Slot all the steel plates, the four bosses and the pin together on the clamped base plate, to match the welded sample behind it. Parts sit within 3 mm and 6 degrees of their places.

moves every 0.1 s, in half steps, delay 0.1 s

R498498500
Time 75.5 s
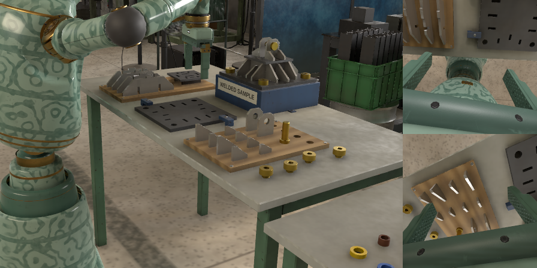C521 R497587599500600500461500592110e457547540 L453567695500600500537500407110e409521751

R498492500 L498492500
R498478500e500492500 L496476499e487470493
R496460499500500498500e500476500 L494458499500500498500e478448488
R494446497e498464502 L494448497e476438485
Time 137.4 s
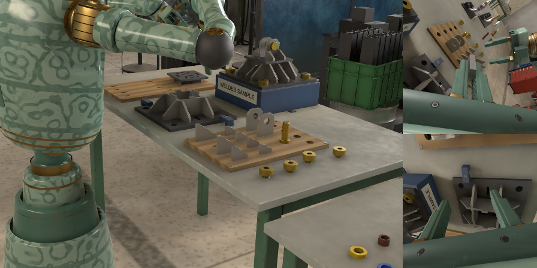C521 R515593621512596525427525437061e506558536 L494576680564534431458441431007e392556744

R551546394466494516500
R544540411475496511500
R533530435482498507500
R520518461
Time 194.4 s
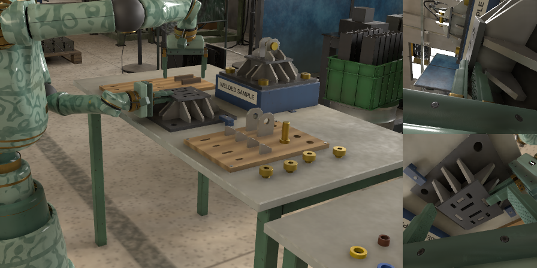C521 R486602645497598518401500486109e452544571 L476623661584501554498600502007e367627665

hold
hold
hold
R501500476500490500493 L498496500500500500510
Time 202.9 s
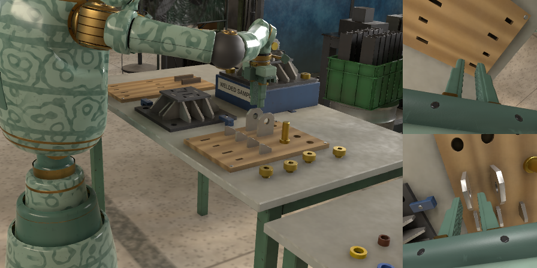C521 R544619624501600502553501415024e515562556 L432604738498600501433499426017e362564740

R491538502500498502500
R496544501
R498546500
R500540500
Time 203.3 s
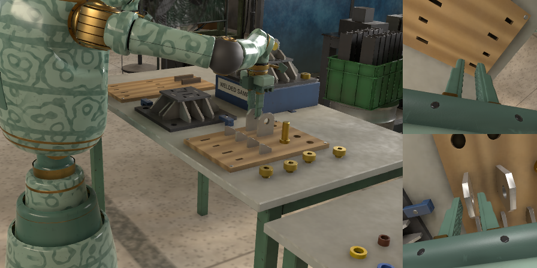C521 R542628625500600501554501416024e514567557 L432604738498600501433499426017e362564740

R500524498
hold
R498500500
R498500500500500500476
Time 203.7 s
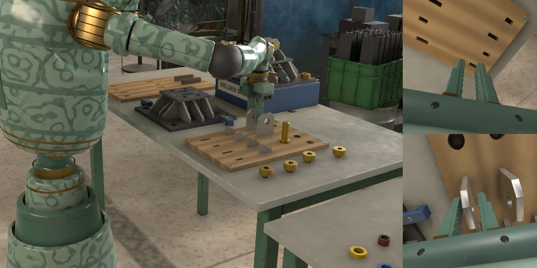C521 R543631625500600502554501416024e514569558 L432604738498600501433499426017e362564740

hold
hold
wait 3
R498480502
R493462505
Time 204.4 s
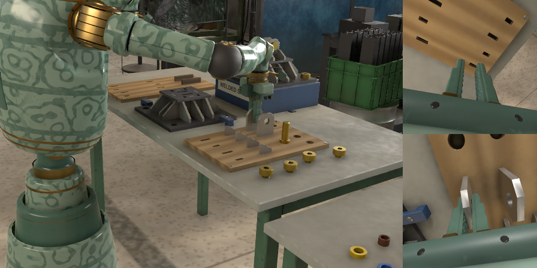C521 R542631625500600501554501416008e514569558 L432604738498600501433499426017e362564740

R476454518
R457460534
R432460554
R416460567
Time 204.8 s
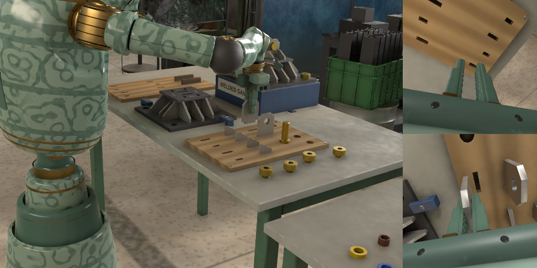C521 R536623630500600501554501416008e515564561 L432604738498600501433499426017e362564740

R408462574
R406462573500500500500
R406462573
R408462574
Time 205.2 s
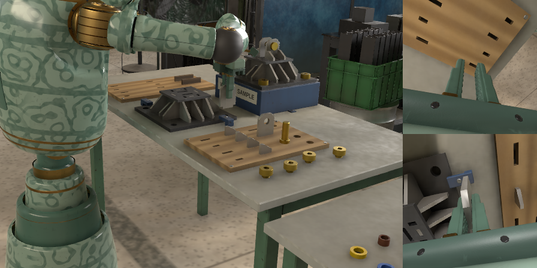C521 R517615645500600501554501416008e515559574 L432604738498600501433499426017e362564740

R406462575
R406460575
R411462572
R418468566
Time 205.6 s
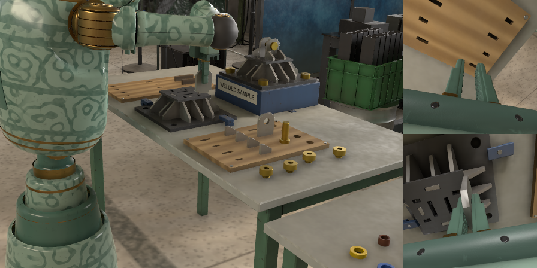C521 R497607661499600501554501416008e510553591 L432604738498600501433499426017e362564740

R433484550
R450502537
R471522521
R488532508500500498500
